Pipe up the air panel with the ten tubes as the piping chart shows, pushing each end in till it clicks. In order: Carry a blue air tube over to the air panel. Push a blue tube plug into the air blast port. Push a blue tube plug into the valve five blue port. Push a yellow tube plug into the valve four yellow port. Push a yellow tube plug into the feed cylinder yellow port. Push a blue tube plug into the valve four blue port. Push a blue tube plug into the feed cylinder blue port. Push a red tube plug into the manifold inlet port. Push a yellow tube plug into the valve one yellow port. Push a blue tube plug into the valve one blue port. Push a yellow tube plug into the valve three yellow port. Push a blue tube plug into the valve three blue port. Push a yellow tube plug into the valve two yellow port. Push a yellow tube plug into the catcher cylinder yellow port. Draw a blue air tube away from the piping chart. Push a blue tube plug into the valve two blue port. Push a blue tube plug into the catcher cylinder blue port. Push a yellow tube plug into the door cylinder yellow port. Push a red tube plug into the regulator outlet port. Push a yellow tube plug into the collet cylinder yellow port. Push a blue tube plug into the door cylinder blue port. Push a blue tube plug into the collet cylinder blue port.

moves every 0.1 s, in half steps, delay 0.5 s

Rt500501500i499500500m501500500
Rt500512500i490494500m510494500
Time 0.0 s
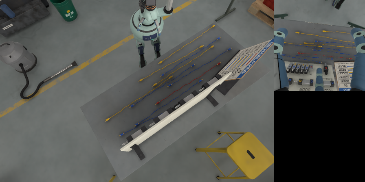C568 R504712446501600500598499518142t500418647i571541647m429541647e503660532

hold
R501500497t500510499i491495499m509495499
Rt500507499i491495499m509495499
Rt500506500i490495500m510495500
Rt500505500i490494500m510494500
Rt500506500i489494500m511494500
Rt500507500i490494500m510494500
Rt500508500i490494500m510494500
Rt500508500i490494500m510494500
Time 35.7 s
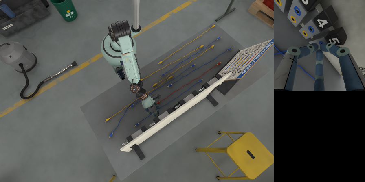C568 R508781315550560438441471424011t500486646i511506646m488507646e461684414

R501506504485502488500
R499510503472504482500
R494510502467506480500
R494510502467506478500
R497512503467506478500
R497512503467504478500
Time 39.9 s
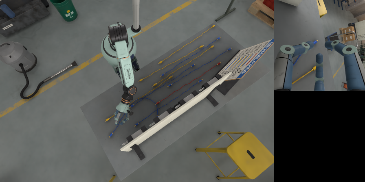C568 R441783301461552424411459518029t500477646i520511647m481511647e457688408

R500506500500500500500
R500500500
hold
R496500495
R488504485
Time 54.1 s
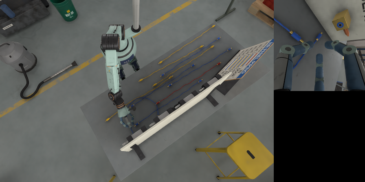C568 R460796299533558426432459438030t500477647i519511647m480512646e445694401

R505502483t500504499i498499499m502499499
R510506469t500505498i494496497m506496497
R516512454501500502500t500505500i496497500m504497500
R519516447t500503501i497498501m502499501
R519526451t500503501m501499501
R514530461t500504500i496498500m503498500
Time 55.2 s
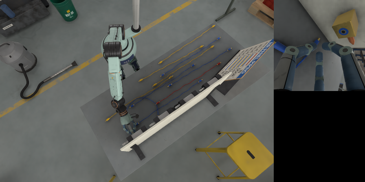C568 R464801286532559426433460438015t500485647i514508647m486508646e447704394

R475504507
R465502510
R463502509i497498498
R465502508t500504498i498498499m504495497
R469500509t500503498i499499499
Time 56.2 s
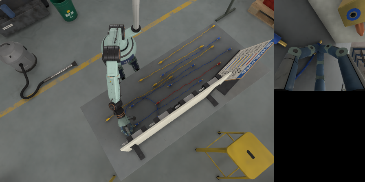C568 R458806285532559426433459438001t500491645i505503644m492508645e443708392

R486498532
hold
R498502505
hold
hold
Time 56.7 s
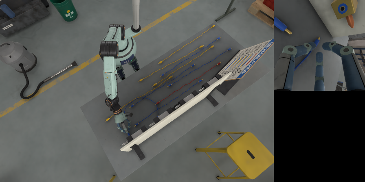C568 R453800291532559426433459438023t500480647i516510646m483510646e441700396

R507502485503498501500
R513506470505494502500
R516512462510488505500
R513514466513486506500
R510520469513488506500
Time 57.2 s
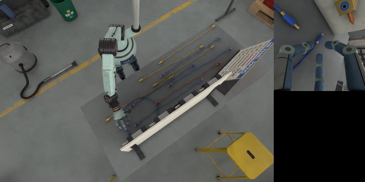C568 R451800296532559426433459438030t500477646i519512647m480512647e440698398

R509526471510490505500
R508528480
R504526492t500506500i495497500m505497500
R501522497t500510501i490494500m510494500
Rt500508502i490494500m508493501
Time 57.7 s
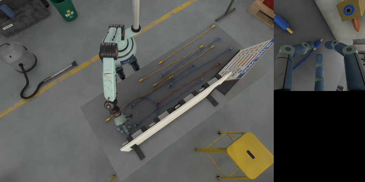C568 R454803288536565433440462430030t500477646i519512647m480512647e440703394

R501518497t500498501i496497498m501496499
R499518498t500498499i495497495m504492495
Rt500500498i493496494m507489493
R498514501i494497496
R498512501i495498498m505491496
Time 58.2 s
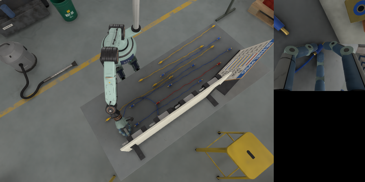C568 R456807285537568437443463427013t500489645i514508647m488511646e440710390

R498510501
hold
R499508503
hold
hold
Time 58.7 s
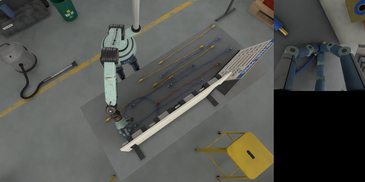C568 R456807284538567436443463427008t500489643i509505644m490511645e440710390

R500504500
R499498503m505490496
R498492505
R495486510t500505498i498499499m507491495
R485474524t500504499m503495498
R473466539i501500501m502495499
R469462545
R474468541t500505498i499499500m504494497
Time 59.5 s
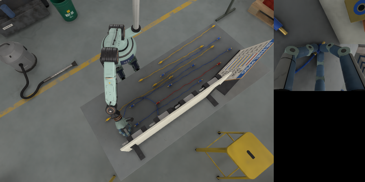C568 R456807284537568437443463427007t500488644i508504643m489509645e440710391

R483480525t500506497i498499498m506493496
Rt500505498i499499499m504494497
Rt500504498i501500500m503495498
Ri502501501
Rt500503499i503502502m501496499
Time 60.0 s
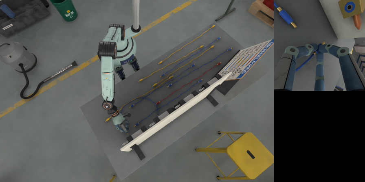C568 R451800292537568437443463427007t500487645i507504643m489508646e438701396

Rt500502499i503502502m500496499
R501502497
R507510489497500499500m501497499
R515520478492500496500t500503498i499500500m503497498
R521528469489498493500
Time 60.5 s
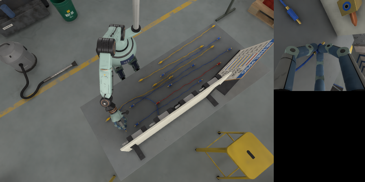C568 R449798295537568437443463427007t500487645i506503642m489508646e438698398

R523532464488500491500t500504499
R520528467489500493500t500504499i498499499m504496498
R517522475490500497500t500505498i497498498m505495497
R508516487495500498500t500506497i497498498m506494497
R503516497t500503499i501500501m503496499
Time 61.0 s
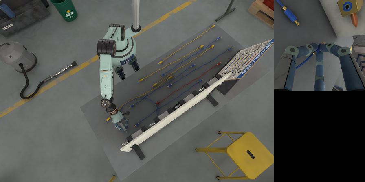C568 R450800293538566435442462428010t500487645i509505644m487508646e438700396

R500514500t500502499m502496499
R500514500
R500516500t500502499m503494498
R498518501t500502499i499499499m503493497
Rt500503499i497499498m504491497
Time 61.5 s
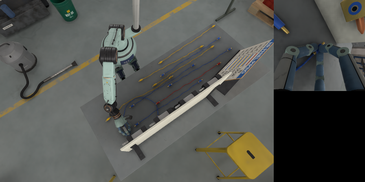C568 R455806285541559431441460430006t500488645i506503643m488509646e439710391

Rt500503499i496498497m505491496
Rt500504499i495497497m506490496
Rt500504498m506489495
hold
R497510499i495497497
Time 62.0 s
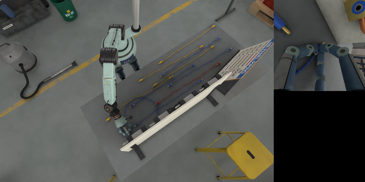C568 R456807285542558430441459431007t500489644i507504644m490510646e439711390

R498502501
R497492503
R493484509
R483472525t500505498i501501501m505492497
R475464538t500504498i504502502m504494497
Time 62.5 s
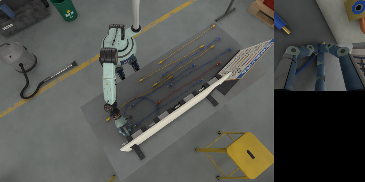C568 R456807285542558430441459431006t500490644i507504644m490510646e439711390

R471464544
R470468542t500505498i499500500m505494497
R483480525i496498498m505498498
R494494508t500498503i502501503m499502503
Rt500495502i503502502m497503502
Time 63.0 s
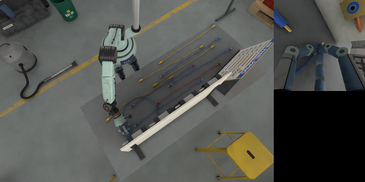C568 R454804288541559431441460430005t500488645i504502642m489508646e438707392

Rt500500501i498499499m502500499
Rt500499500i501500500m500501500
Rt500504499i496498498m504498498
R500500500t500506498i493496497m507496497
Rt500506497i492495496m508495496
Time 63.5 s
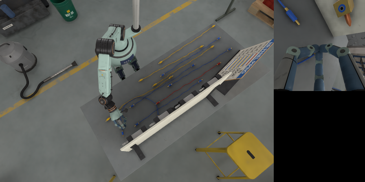C568 R448797296541559430441459430001t500491644i507504644m492504644e436698398

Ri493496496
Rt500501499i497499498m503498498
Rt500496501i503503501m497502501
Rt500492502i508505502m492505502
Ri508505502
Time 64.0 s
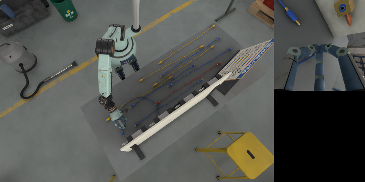C568 R448798296541559431441460430000t500492645i506503644m494503644e436698398

hold
R500498500t500494501i506504501m494504501
R500486500t500494500i506504500m494504500
R499472503t500495500i505503500m495503500
R496464508
R497472510
R501506504
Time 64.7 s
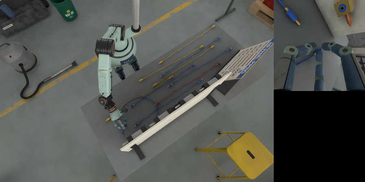C568 R448798296541559431441460430016t500484646i514508646m486507646e436698398

R506538494
R508546487
R507534489
R504518494
hold
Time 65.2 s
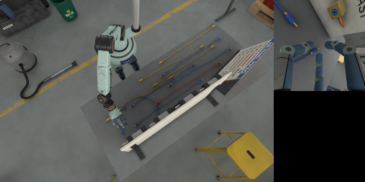C568 R448791297541559431441460430029t500478647i520511646m481511646e436694401

R500502500
hold
R498498501500502500500
R497484503500506500500
R496470506500512500500
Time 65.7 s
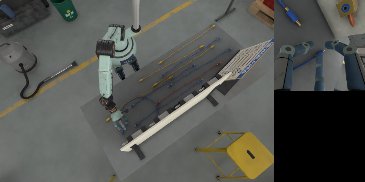C568 R449800295542559431441460430029t500478647i520512646m481511646e436700397

R491460512500520500500
R486460515500526500500
R478470523498530501500
R474488524498534501500
R479516514501532502500
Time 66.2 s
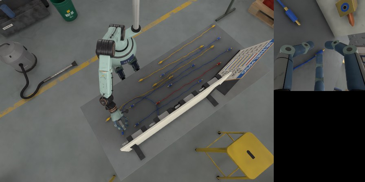C568 R449799295540559430439460431029t500478647i520512646m481511646e437699397

R490540501501528502500
R499546490500518500500
R500536487500510500500
R500520494
R501506497
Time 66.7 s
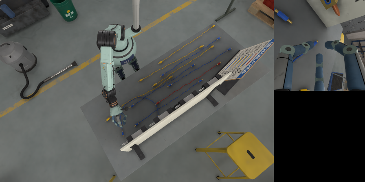C568 R444791300522558422424460449029t500478647i520511646m481511646e441689405

hold
hold
R502502487
R503506473500496500500
R506514462500492500500
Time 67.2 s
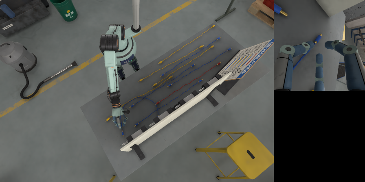C568 R443800299510559420418460460029t500478647i520511646m480511646e443694401

R504522458500488500500
R504528463500490500500
R503532473500494500500
R502528487
R501524496t500506500i495497500m505497500
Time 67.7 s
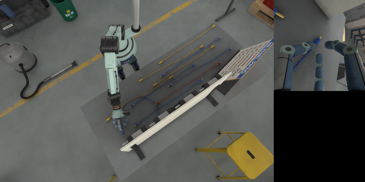C568 R443801295512559420419460458029t500478647i520511646m480511646e443696400

R499522498t500509501i490494500m508494501
R497522499t500507502i490494500m508493501
R497520499t500497501i497498498m499497499
Rt500497500i497498497m502493496
Rt500500498i494497495m506491494
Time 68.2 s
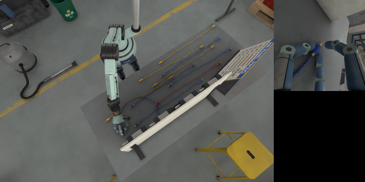C568 R444807288517558421421460454026t500481645i520511646m482512646e442705393

R498516501m505491495
R498514501t500502500i495497497m506491496
R496512501
R496510501
hold
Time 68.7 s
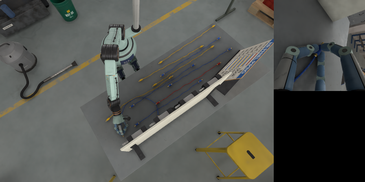C568 R444808287517558420421459454009t500490643i510506644m489512645e441706393

hold
R498508501
R498504501
R498500501
R496492501
R497482503
R497468510t500502499i503501502m501495499
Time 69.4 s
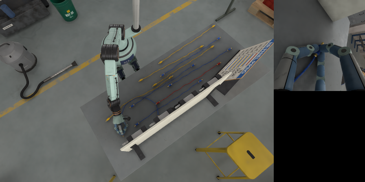C568 R444808287517558420421459454007t500490644i508504643m490511645e441706393

R493458515t500503498
R491456518i502501501
R493458515t500502500i502502502m500496500
R494476508t500502500
Ri501501501m501497499
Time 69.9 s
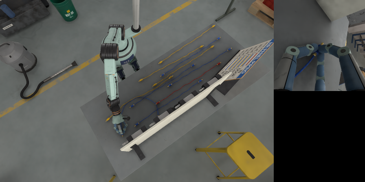C568 R444805288517559421421460453006t500488645i506503642m490510645e441704394

Rt500503499m503497499
R500500500
hold
hold
Rt500504499i499499500
